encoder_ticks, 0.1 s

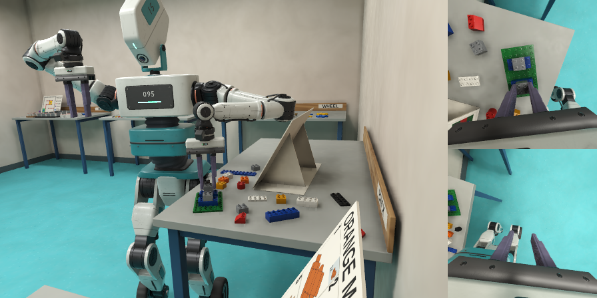R joints 146 47 -110 117 -47 94 -115, 319 -191 313, 0 0 -100, 0 -100 0, 48. L joints 60 70 -67 134 -100 93 75, 322 272 53, 0 0 -100, 23 -97 0, 30. Torso joints 328. Base. Camera 1298 553 411, -95 -21 -22, -21 98 -5
3709,2584,797,3384,1511,3123,742,48,2734,2844,1290,3570,906,3110,2898,30,328,0,0,2048

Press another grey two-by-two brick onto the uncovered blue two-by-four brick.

3709,2584,797,3384,1511,3123,743,48,2727,2847,1286,3570,899,3104,2896,0,328,0,0,2048
